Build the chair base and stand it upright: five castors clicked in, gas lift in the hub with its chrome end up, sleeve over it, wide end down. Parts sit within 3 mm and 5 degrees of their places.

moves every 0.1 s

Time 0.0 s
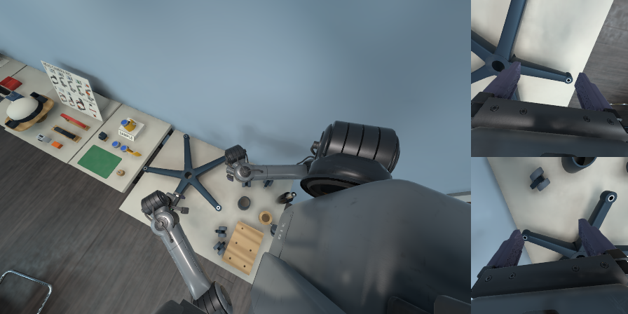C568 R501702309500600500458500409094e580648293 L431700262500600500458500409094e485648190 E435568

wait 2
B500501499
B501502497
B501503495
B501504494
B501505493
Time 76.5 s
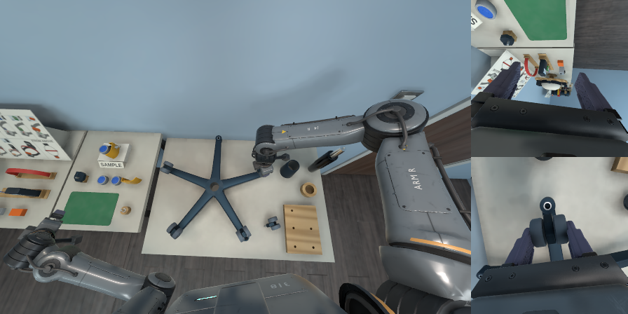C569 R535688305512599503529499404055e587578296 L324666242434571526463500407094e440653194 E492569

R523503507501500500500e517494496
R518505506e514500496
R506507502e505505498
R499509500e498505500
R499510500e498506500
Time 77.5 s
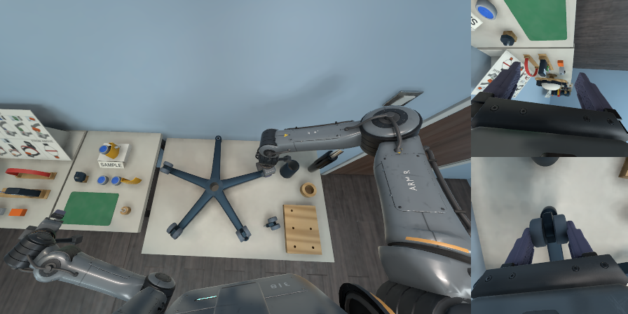C569 R538696306512599504529500404055e587582295 L324666242434571526463500407094e440653193 E492569

R495510498
R502511500
R506513502
R507517502
R508519502
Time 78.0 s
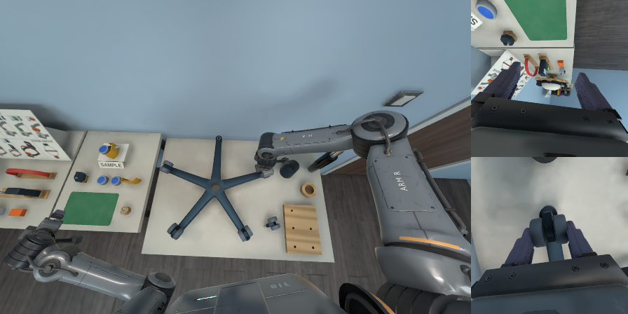C569 R539703307512599504529500404055e586586295 L324666242434571526463500407094e440653193 E492569

R507517501
R505515501
R503513500
R501511499
R499510499
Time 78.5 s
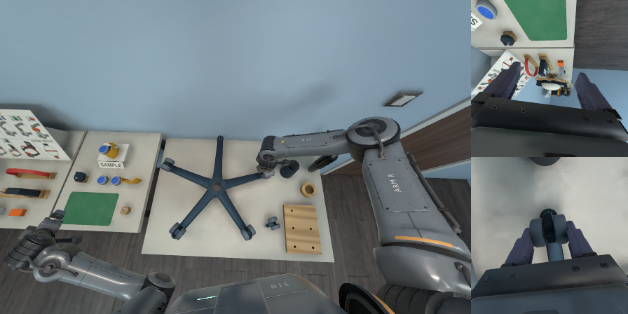C569 R541710307512599504529500404055e586590294 L324666242434571526463500407094e440653193 E492569

R499512498
R498513498
hold
hold
hold
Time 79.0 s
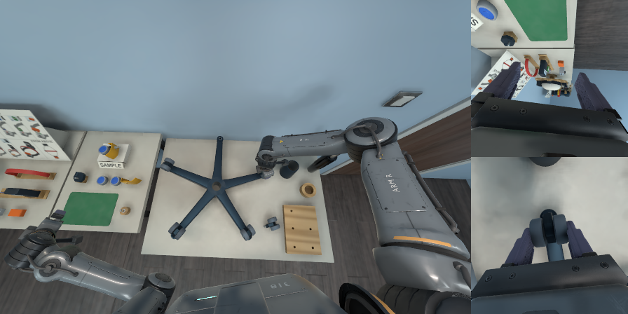C569 R541710308513599504529500404055e585590294 L324667242435571526463500407094e440653193 E492569

R500507497
R500501496500500502500
R498491491499502504500e511492499
R496481481498506506500
R495477466498513508500
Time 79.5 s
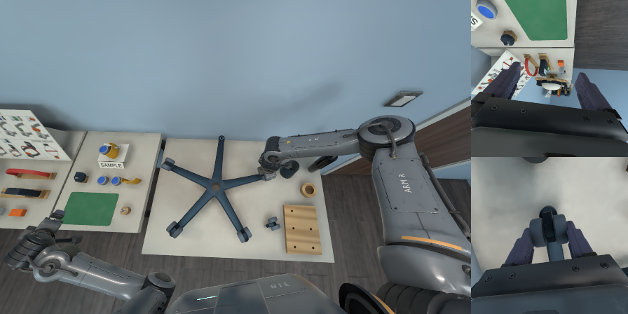C569 R541704302506600504522502402055e591587293 L324666242435571526463500407094e440653193 E492569

R496480452497519509500
R497489443497522510500e534504484
R496497440499522511500e532510481
R491500439501522511500e527515481
R486500440502522510500
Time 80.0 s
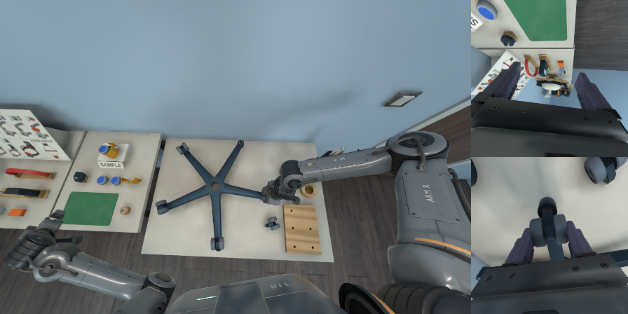C569 R539699272489599504476502403055e609590285 L324666242435571526463500407094e440653194 E492569

R480500443503522510500
R476500446503522510500
R472500448504523510500e493536486
R467500451505523509500
R463500455506522508500
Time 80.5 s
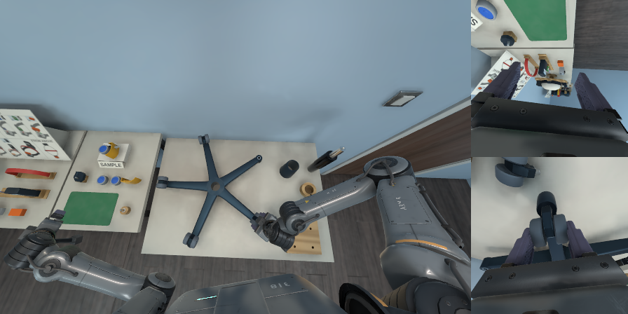C569 R525699243478595520434501424055e608609276 L324666242435571526463500407094e440653193 E492569

R460500458507522507500
R457500462507521506500
R454501467508521505500
R452501471508521505500
R452500476508520504500
